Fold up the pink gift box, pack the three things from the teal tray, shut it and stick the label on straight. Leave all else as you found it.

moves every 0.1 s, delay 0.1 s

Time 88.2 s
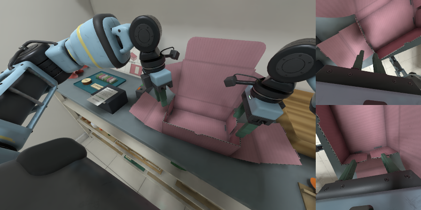C543 R568573303500600501539499592074e611534241 L505565324520598495542487410026e419532327 E527543

L454502530500470502500e463503487
L455502529500470503487e466501486
L458507527501470503500
L465511523501472502500
L476522515500483501500
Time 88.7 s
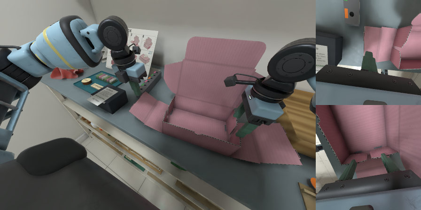C543 R568573303500600501539499592074e611534241 L478568341515599508587491452000e399533319 E527543

L487533508500494501500
L496540504
L501540501
L502525500
L501508500
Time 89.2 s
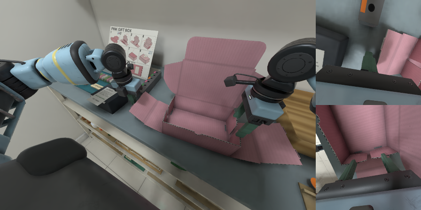C543 R568573303500600501539499592074e611534241 L473586344513599509592492461000e393540317 E527543

hold
hold
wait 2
L501501502
hold
hold
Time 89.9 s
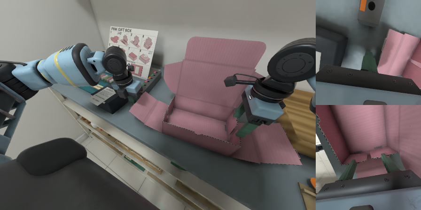C543 R568573303500600501539499592074e611534241 L473586344513599510592491461000e392541317 E527543

hold
L505501496e501497501
L511498492e507494504
L518483491
L524468491
L531464488
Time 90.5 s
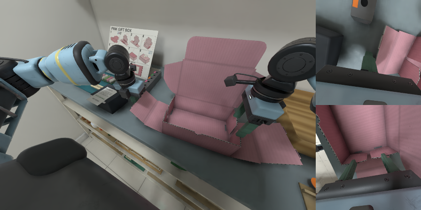C543 R568573303500600501539499592074e611534241 L476585342513599510592492461000e396538318 E527543

L537467486
R501507501 L543477484499500498500
L545486483498500496515e536487510
L540488485497500494500e528491507
L532488488497500492540e517496504
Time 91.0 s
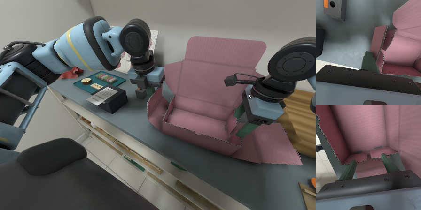C543 R568573303500600501539499592074e611534241 L495568334515598509592489461000e414530325 E527543

L526495490495500489535
L520504492494500486540
L513514496493500484538
L508521498493500484505
L514517495495500488500
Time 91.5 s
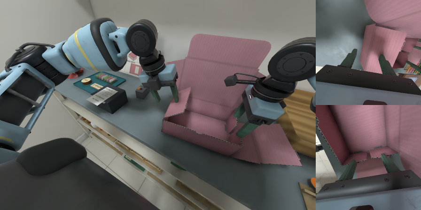C543 R568573303500600501539499592073e611534241 L510567327537593499587465464072e415534326 E527543

L521510492498500494500
L518511494502500505500
L509516497506500515497
L503517500508500519500
L500517501508500520495e534485504
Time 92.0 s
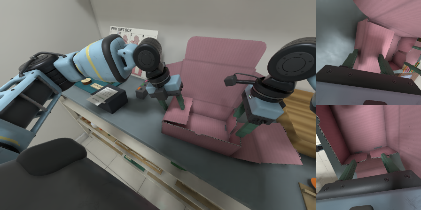C543 R568573303500600501539499592074e611534241 L517573325541591497585460464060e420538327 E527543

L499518502509500520500
L498520502508500520492
L496518502507500518500
L496516502506500515486
L494512503504500510500
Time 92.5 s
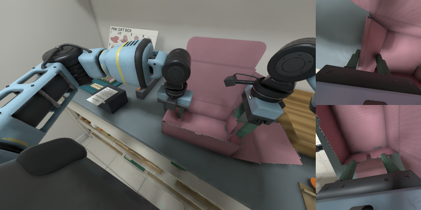C543 R568573303500600501539499592073e611534241 L516584325503599513592502461047e438533329 E527543

L495509503502501504490
L495506503499501497490
L495505503497500494490
L494505503497500493490
L494504503497500493490
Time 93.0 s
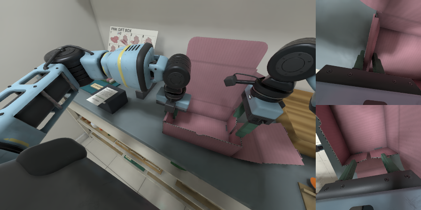C543 R568573303500600501539499592074e611534241 L514586326501599515592505461023e436534329 E527543

L495504503499500499491
L497504502502500506493
L499504502502500506494
L500504501501500503495
L500504501500501501495e501498500
